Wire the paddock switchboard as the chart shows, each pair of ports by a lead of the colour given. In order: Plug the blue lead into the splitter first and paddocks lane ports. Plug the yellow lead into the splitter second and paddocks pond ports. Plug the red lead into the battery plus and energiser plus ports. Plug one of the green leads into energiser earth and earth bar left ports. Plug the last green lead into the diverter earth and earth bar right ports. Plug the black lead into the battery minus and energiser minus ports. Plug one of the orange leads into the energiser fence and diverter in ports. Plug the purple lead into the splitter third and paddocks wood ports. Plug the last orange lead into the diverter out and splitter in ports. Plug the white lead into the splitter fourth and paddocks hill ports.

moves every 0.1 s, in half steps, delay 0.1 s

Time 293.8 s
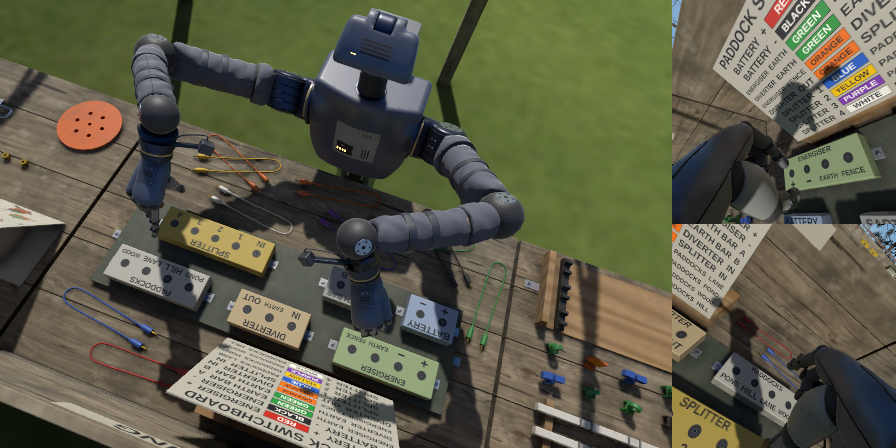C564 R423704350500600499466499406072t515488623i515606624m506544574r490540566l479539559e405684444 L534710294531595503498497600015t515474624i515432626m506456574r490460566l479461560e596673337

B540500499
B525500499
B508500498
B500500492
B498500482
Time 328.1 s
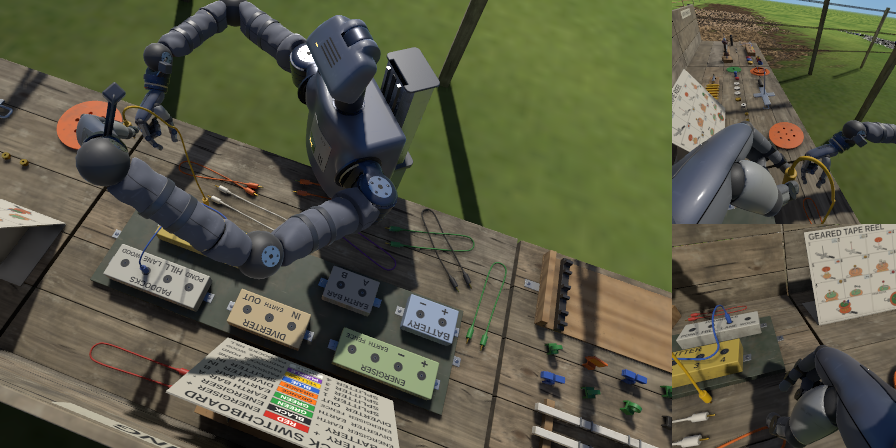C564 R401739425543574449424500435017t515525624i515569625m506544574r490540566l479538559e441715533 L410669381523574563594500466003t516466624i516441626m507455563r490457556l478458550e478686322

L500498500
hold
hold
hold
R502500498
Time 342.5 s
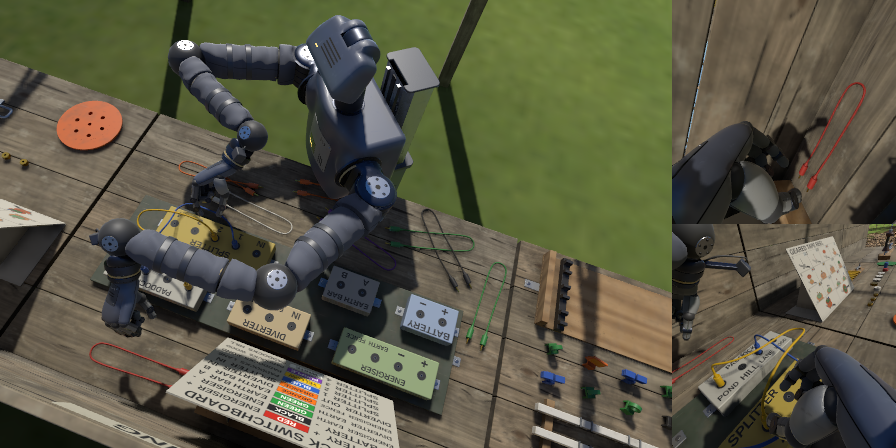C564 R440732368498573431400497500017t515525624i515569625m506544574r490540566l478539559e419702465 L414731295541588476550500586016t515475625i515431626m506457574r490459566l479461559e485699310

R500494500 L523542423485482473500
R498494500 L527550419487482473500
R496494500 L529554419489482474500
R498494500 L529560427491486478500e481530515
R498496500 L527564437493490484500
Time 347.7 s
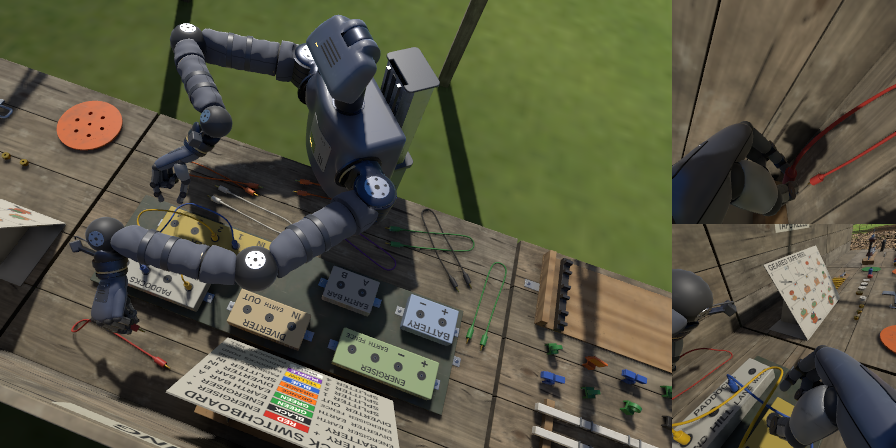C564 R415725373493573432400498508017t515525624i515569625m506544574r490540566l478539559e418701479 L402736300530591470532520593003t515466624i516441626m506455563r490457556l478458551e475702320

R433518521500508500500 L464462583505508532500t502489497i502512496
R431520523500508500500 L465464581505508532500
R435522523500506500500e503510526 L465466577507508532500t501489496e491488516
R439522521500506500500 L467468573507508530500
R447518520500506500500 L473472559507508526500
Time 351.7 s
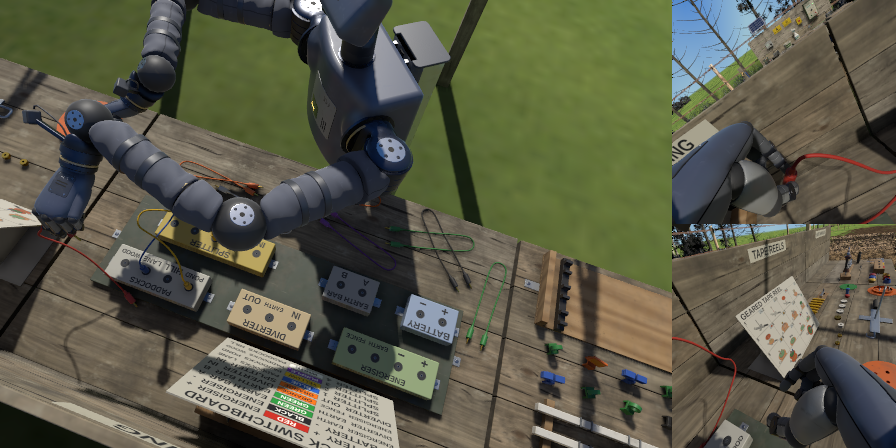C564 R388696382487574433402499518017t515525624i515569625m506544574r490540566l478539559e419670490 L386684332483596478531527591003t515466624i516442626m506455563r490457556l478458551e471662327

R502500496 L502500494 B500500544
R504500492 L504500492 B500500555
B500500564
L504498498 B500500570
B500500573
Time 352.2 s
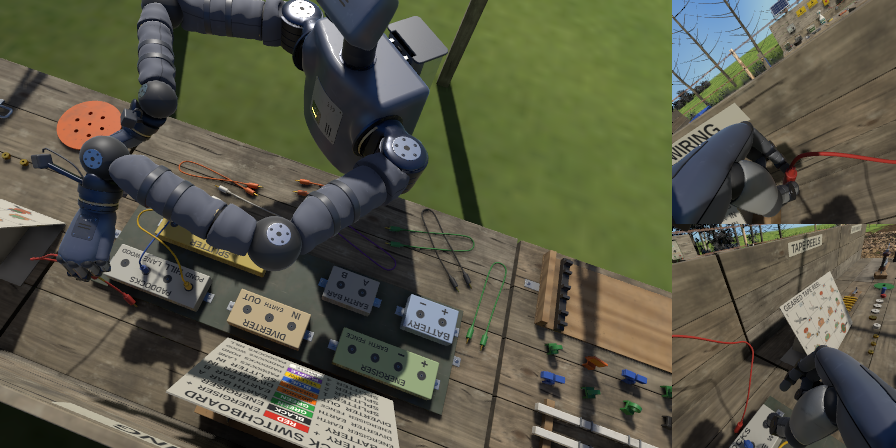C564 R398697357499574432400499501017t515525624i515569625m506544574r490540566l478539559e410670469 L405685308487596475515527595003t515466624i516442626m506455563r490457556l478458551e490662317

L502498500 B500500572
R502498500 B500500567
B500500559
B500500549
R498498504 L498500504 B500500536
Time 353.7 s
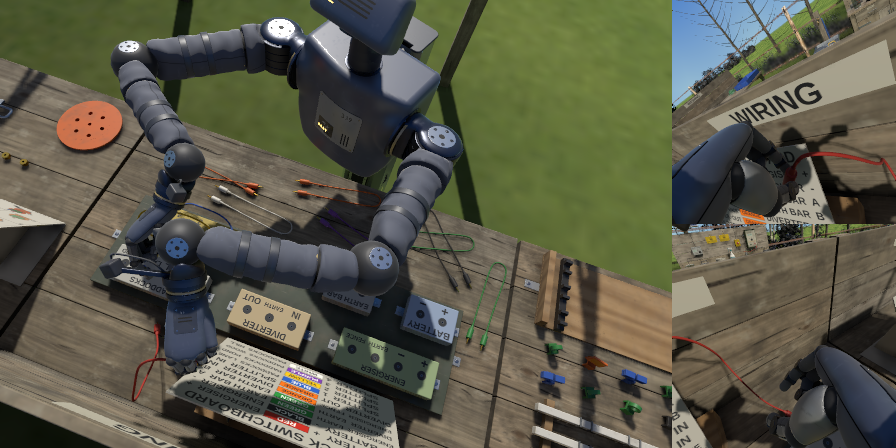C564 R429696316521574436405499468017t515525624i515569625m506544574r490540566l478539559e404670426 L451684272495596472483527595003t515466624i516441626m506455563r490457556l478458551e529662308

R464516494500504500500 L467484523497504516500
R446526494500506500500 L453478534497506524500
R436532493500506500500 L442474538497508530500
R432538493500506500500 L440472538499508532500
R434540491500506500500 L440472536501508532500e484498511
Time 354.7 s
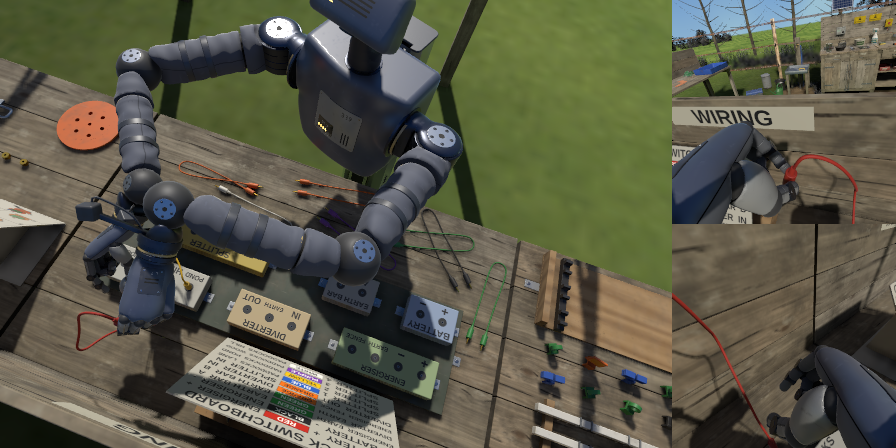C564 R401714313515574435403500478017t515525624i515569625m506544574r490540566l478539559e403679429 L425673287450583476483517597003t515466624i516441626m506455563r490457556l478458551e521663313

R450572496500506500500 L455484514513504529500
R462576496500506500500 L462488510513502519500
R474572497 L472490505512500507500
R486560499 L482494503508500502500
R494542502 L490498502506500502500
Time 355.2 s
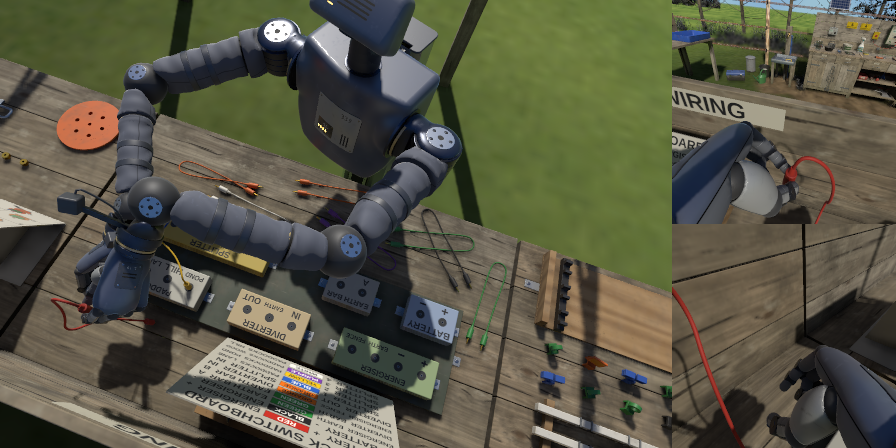C564 R389734312512574434402500482017t515525624i515569625m506544574r490540566l478539559e404689428 L413669290435574486483503598003t515466624i516441626m506455563r490457556l478458551e515664317

R500522500 L496500500
hold
hold
R500498500
hold
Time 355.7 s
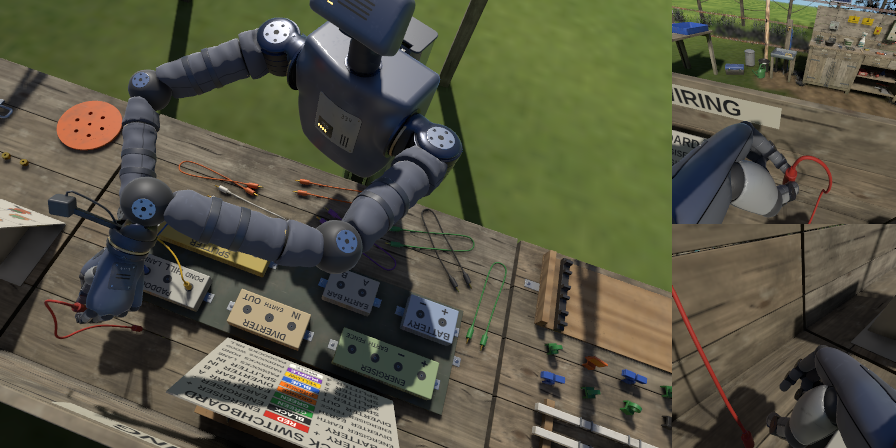C564 R388740312512574434402500482017t515525624i515569625m506544574r490540566l478539559e405692428 L411669291434574488483500598003t515466624i516441626m506455563r490457556l478458551e513664318

R502502500e500492496
R512516493504500494500
R523532483509500486500
R531552471511502480500
R533560465511502478500
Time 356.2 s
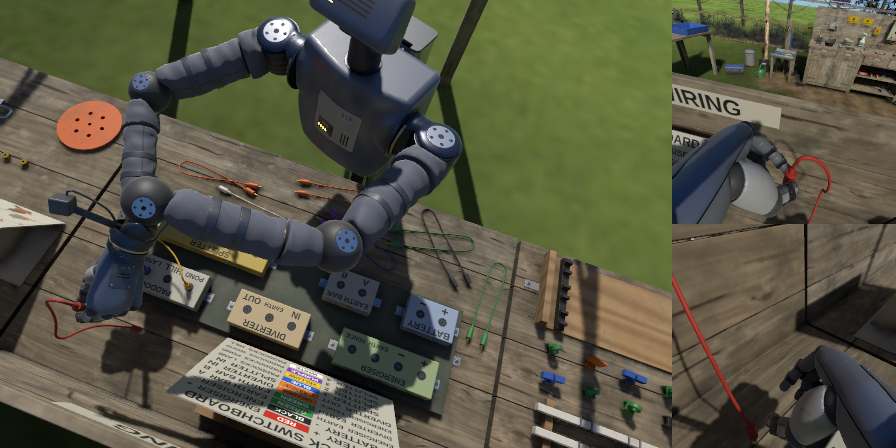C564 R390744310516575436402505482017t515525624i515569625m506544574r490540566l478539559e406692424 L411669291434574488483500598003t515466624i516441626m506455563r490457556l478458551e514664318

R527552469509500484500
R517538477504500492500
R511526480
R511522482
R507518486500500500500
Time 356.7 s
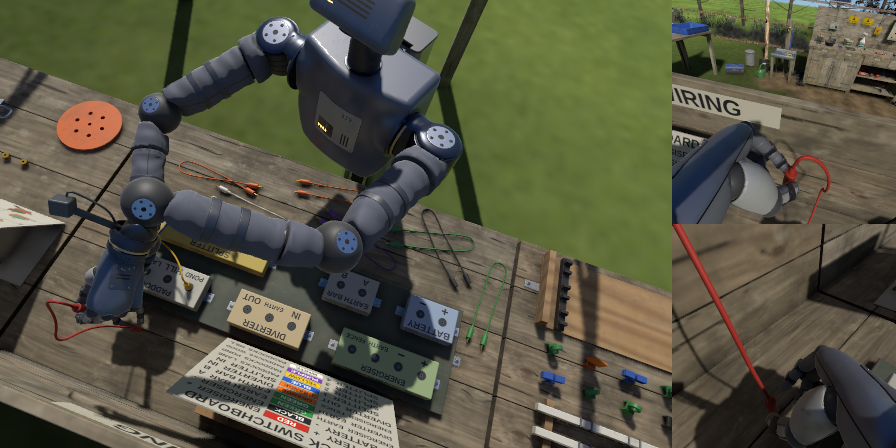C564 R397756303524577441403518484017t515525624i515569625m506544574r490540566l478539559e412697414 L411669291434574488482500598003t515466624i516441626m506455563r490457556l478458551e514664318

R504512490
R502506494
hold
hold
hold
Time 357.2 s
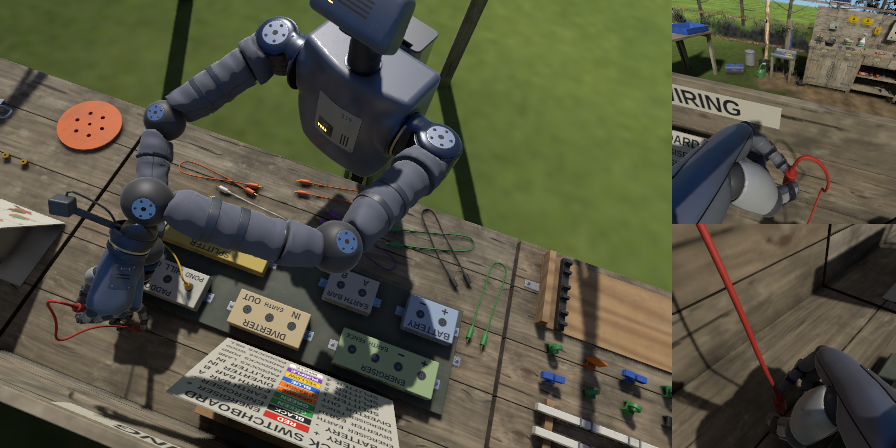C564 R398759300524577441403518484017t515525624i515569625m506544574r490540566l478539559e414699411 L411669291434574488482500598003t515466624i516441626m506455563r490457556l478458551e514664318

Rt500504500i500495500
hold
Rt500504500i500495500
Rt500504500i500495500
Rt500504500i501495500
Ri501495500
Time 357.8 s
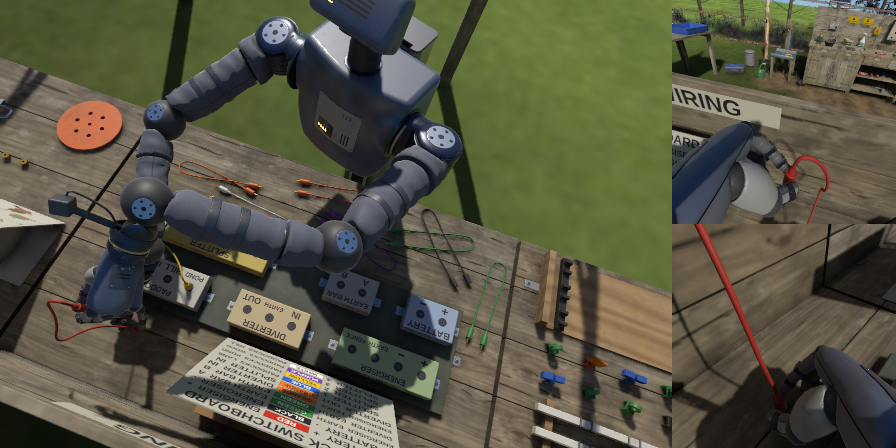C564 R398759300524577441403518484009t515529624i515564625m506544574r490540566l478539559e414699411 L411669291434574488482500598003t515466624i516441626m506455563r490457556l478458551e514664318

Rt500504500i501495500
Rt500504500i500495500
Rt500503499i500496499
Rt501511496i502488495m500500498r500501498l501501498
Rt502520492i504480491m500500497r500500497
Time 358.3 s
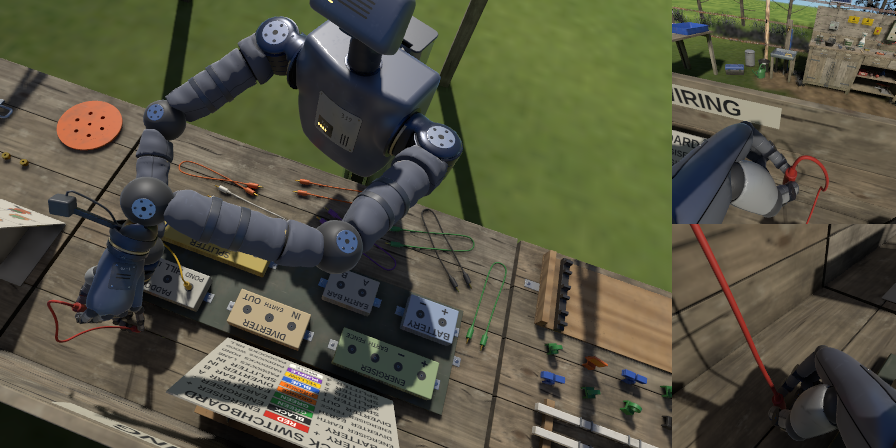C564 R398759300524577441403518484004t515532625i516559626m506544574r490540566l478539559e414699411 L411669291434574488482500598003t515466624i516441626m506455563r490457556l478458551e514664318

Rt502522492i504479491m500500497l501500497
R500496500t502522492m500500497r500500497l501500498
R500488500m500500497r500500497l500500498e496486500
R500480502t504521492m500500497l500500498
R500474500t506520492m500500497r500500497l500500498
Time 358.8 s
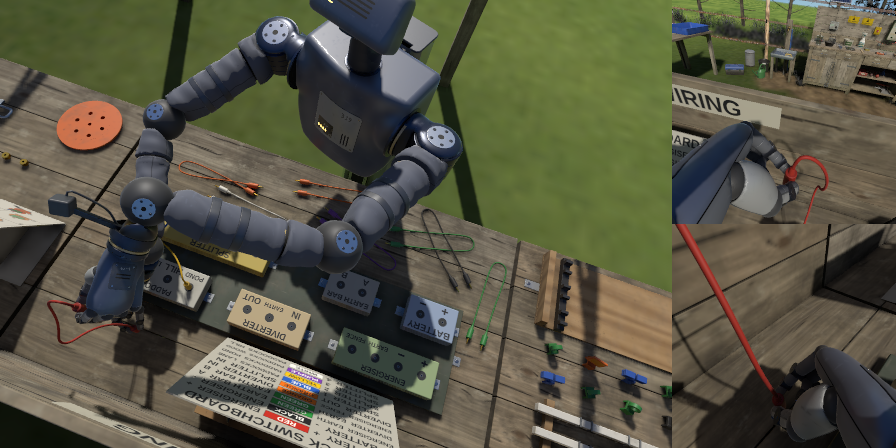C564 R398758300524577441403518484001t513535624i519557625m506544570r490540562l479540556e414698411 L411669291434574488482500598003t515466624i516441626m506455563r490457556l478458551e514663318

R500478500
Rt507520493i500478490m500500497r500501497l500501498
hold
Rt506513496i498484494m500500497r500501498l500501498
Rt506507498i496490496m500501497r500501498l500501498
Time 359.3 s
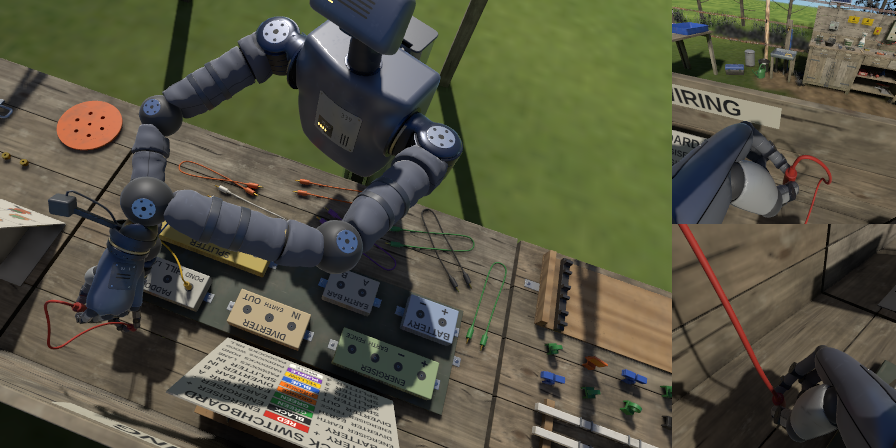C564 R398754300524577441403518484001t514535623i521558626m506544565r490541558l478540553e413696412 L411669291434574488483500598003t515466624i516441626m506455563r490457556l478458551e514664318

Rt507508498
Rt503509498i501490497r500501499l500501499
Rt500510497r500502499
hold
Rt499511496i502490496
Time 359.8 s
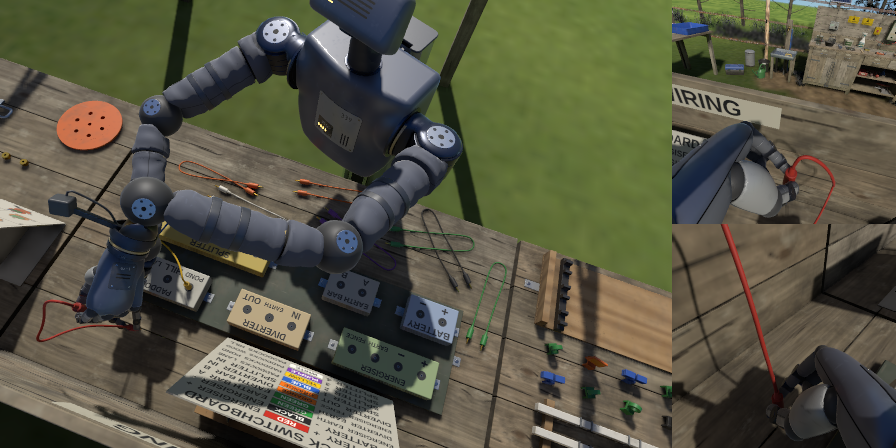C564 R398754300524577441403518484003t519533624i516558626m506545562r490542556l478542551e413696412 L411669291434574488482500598003t515466624i516441626m506455563r490457556l478458551e514664318

Ri502489496
Rt499511497i502488496
Rt500512497i502488496
Rt500512496i502487495
Rt500513496
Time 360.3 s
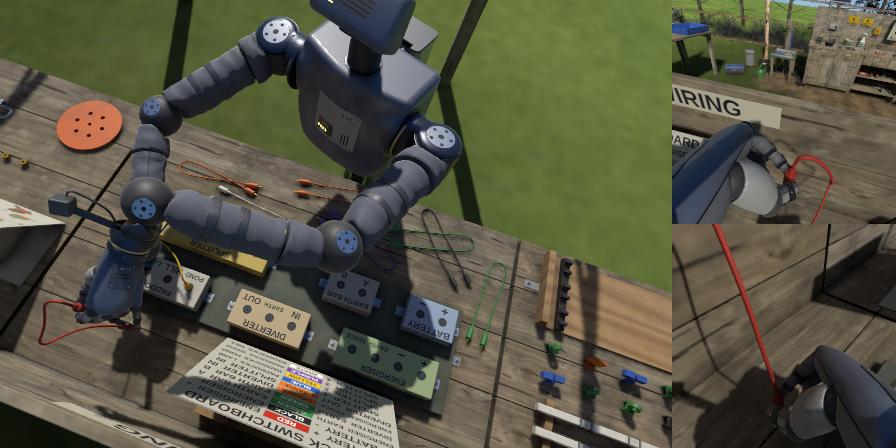C564 R398754300524577441403518484003t517533624i516558625m506545562r490543556l478542551e413696412 L411669291434574488482500598003t515466624i516441626m506455563r490457556l478458551e514663318

R502496500i502486495
R502478502t500514495 L502498500
R504454504
R507434512500500498500t500515495i503485494 L506502500502500500500
R515420519498500494500i503484494e477458527 L512508501504500502500
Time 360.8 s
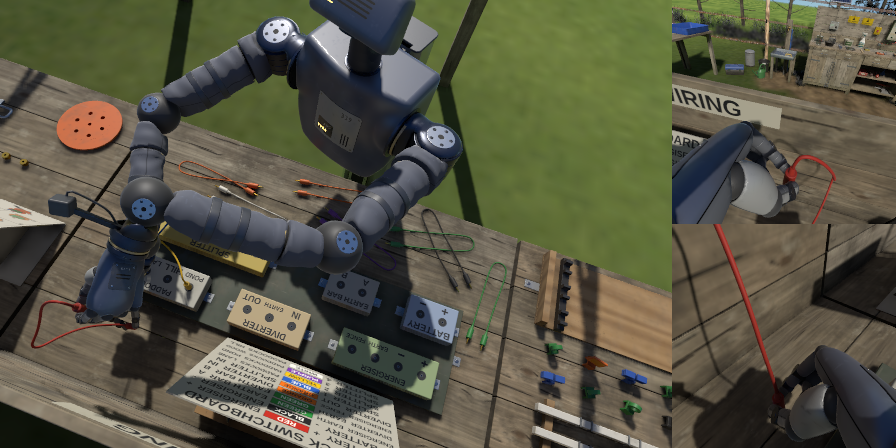C564 R398749301524577441403518484003t517534624i516558625m506545562r490543556l478542551e412694413 L411669291434574488482500598003t515466624i516441626m506455563r490457556l478458551e514663318

R525416525496502494500t500516494i503483493 L520516499504502504500
R535420529496500496500t500517494i503482492 L528522495504504504500
R545428532494496496500t500519493i503480491 L536532494506508504500
R551432530494492496500t501521492i504479491 L546538494508510504500e558536458
R555442524494486498500 L556548494506512504500e572542455
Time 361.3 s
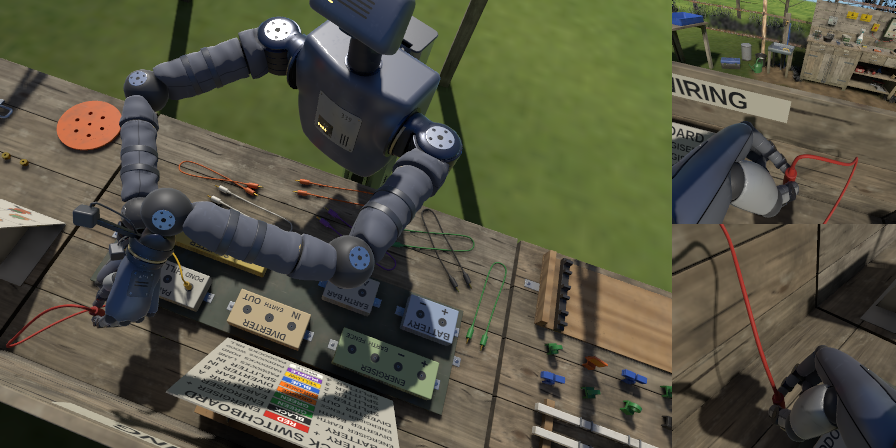C564 R406728307528573438404521483002t516534624i516558625m506545562r490543556l478542551e406685422 L417674290431572493486496599003t515466624i516441626m506455563r490457556l478458551e521669312

R559450517494480498500e491478522 L564556493506512504500t501488496i502513495e580550455
R554462504494478500500 L566556493504512504500t501489497i502512496e582548463
R546472492494480504500 L560552493502512504500t501486496i502514495
R536486490496482504500 L548544494502510502500t501489497i502511496
R524492489498486502500 L534532495502506500500
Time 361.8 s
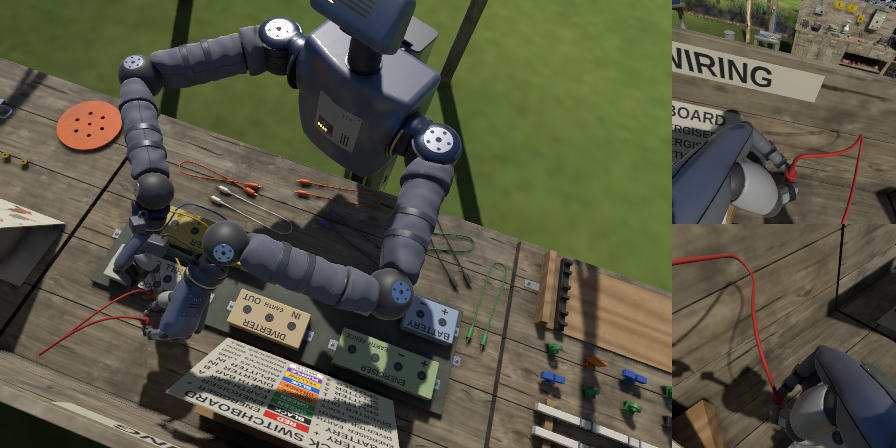C564 R420716310537570439408520466002t516534624i516558625m506545562r490543556l478542551e404680426 L433688289428569503497492600003t515466624i516442626m506455563r490457556l478458551e542681301

R512496493498492500500 L518516499500504500500
L506504502
hold
L500500500
hold
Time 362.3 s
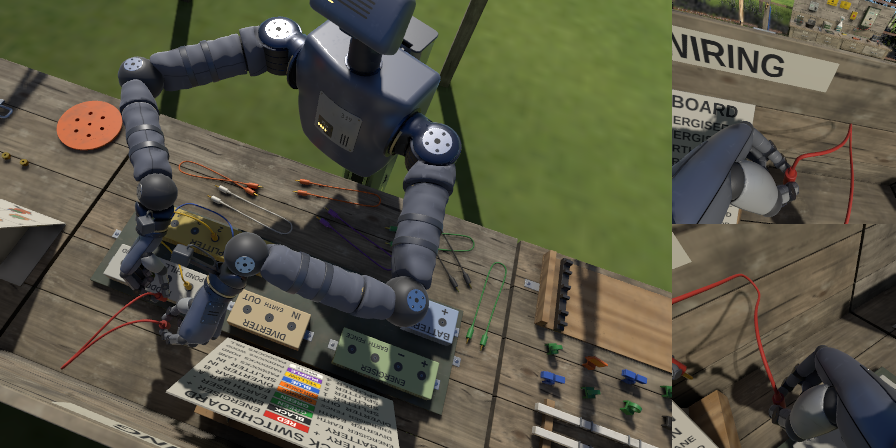C564 R424715309541570441410519460002t516534624i516558625m506545562r490543556l478542551e404680425 L438692289428569506500491600003t515466624i516442626m506455563r490457556l478458551e548685300

hold
hold
B499500502
B497500510
B494500522
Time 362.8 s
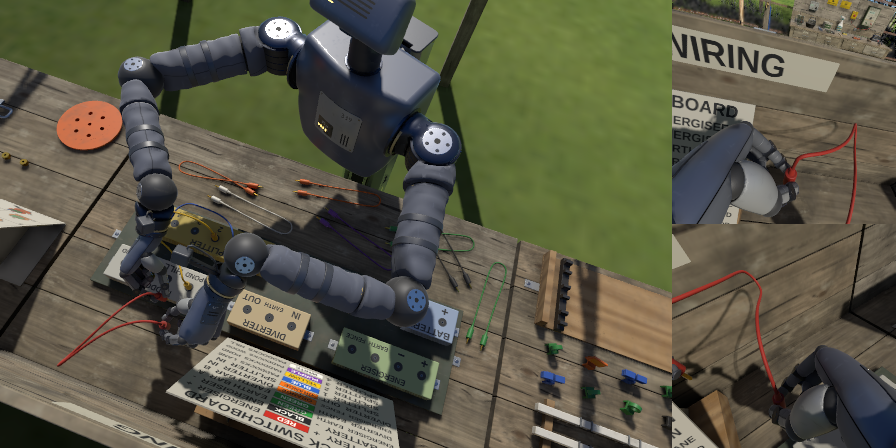C564 R424715309541570441410519460002t516534624i516558625m506545562r490543556l478542551e404681425 L438692288428569506500491600003t515466624i516442626m506455563r490457556l478458551e548685300

L506498498 B491500536
R506496498 B488499547
R506496498500500502500t500521492 B486499556
R506498498 B484499563
L502498502 B482499569
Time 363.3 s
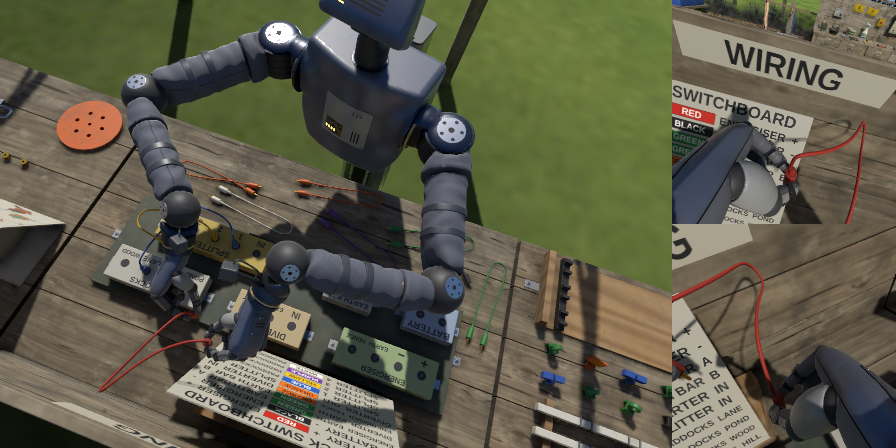C564 R445715298549570447417519447002t516534624i516558625m506545562r490543556l478542551e409680410 L463692280428569496486491599003t515466624i516442626m506455563r490457556l478458551e570685307

L502498502500498500500 B480499574
B479499577
L502498502 B480498578
B481498576
Rt504520493 B481499571
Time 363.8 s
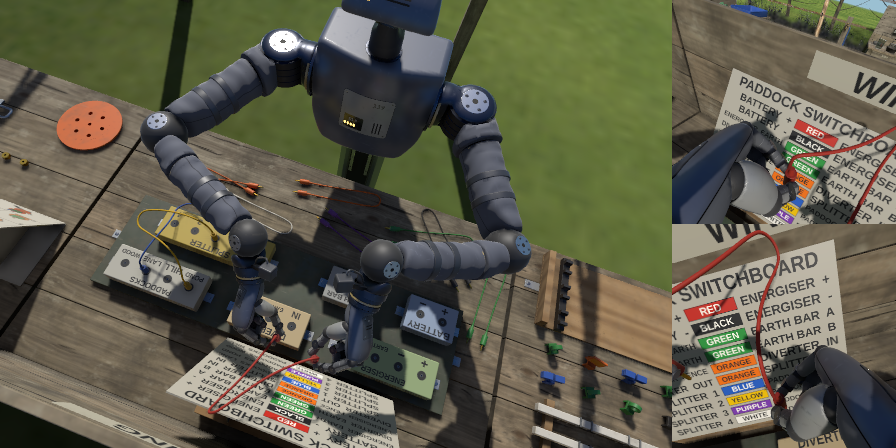C564 R491715287561570463435518427002t513534624i516558625m506545562r490543556l478542551e426681385 L513692274432569475458491590003t515466624i516442626m506455563r490457556l478458551e608685330

B482499563
B485499557
B488499549
R498500500 Lt502488497 B490499538
R496502498 L496502498 B493499526
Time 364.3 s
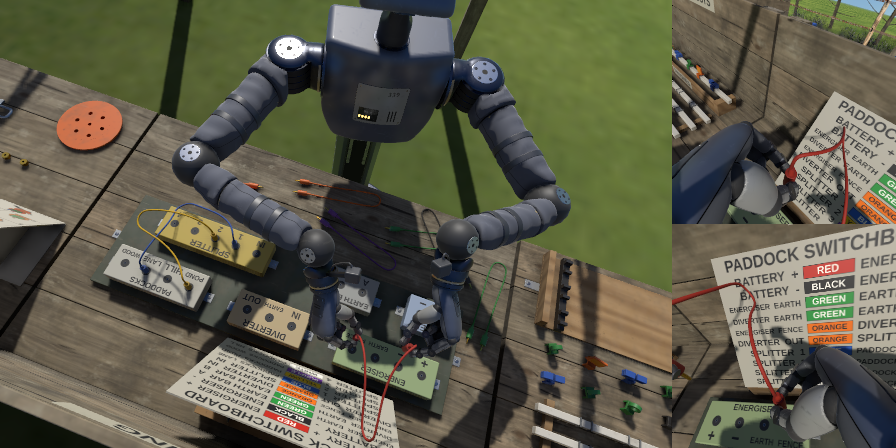C564 R531714288568570478453518413002t514534624i516558625m506545562r490543556l478542551e444680368 L554692281440569460438491578003t515466624i516442626m506455563r490457556l478458551e634685357

B496500514
R492500500 L492500500
L494500498
hold
L502500500500502500500
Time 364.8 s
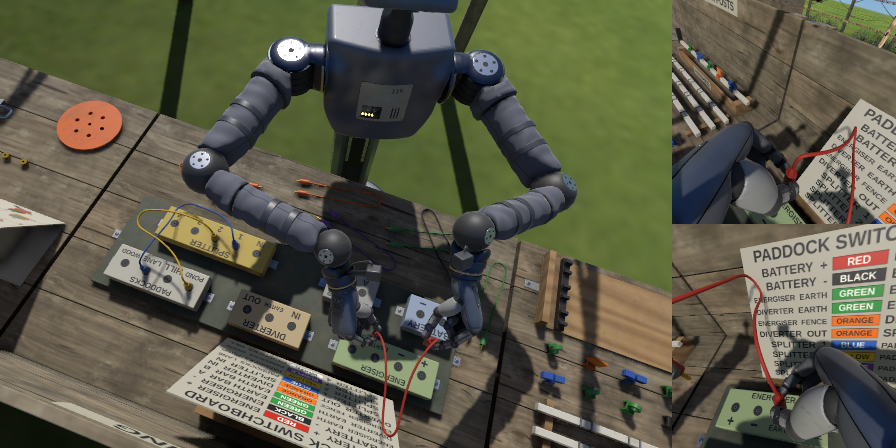C564 R538715289569570481458518411002t514534624i516558625m506545562r490543556l478542551e448681365 L562692283442569457434491575003t516466625i516442626m506455563r490457556l478458551e638685363

hold
hold
hold
hold
hold
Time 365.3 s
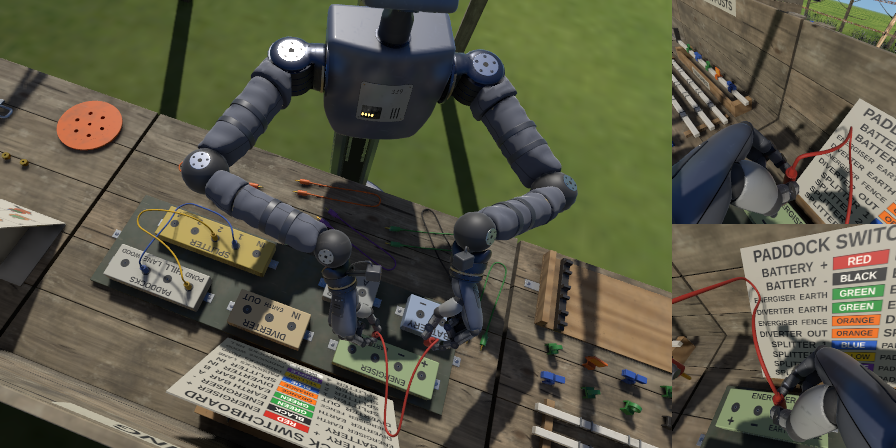C564 R538715290569570482458518411002t514534624i516558625m506545562r490543556l478542551e448681365 L563692283441569458435491576003t516466625i516442626m506455563r490457556l478458551e638685363

Rt504521492
hold
hold
hold
hold
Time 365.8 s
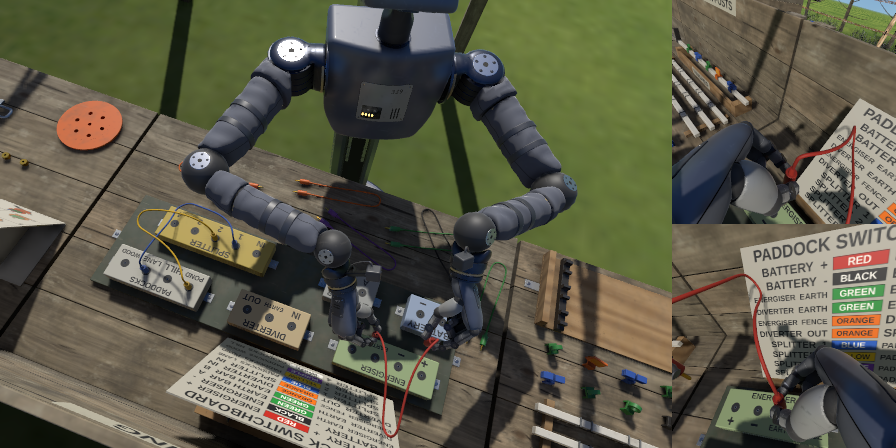C564 R538715289569570482458518411002t515534624i516558625m506545562r490543556l478542551e448681365 L563692283441569458435491576003t516466625i516442626m506455563r490457556l478458551e638685363

hold
R516498501498494500500 L515516513500504500500
R532496499496486502500 L533536525498506500500
R550500492494478504500 L551554534498510500500
R565502485492474504500 L560566541498512498500
R567512477490474504500 L562572543498512498500
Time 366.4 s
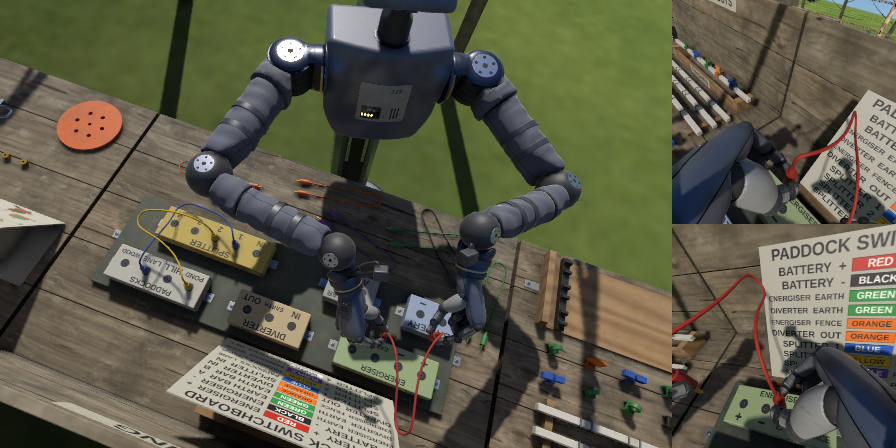C564 R544714289570570486466515407002t515534624i516558625m506545562r490543556l478542551e451681363 L568699288440569460438492578003t516466625i516442626m506455563r490457556l478458551e647690369

R567520471490474504500e557504476 L558574542498512496500e569520567
R564530463492476504500 L554576542498510494500
R564536459492478504500 L552578540498510494500
R562552457492478502500 L547584536498510496500
R556564456492480502500 L543586532496508496500
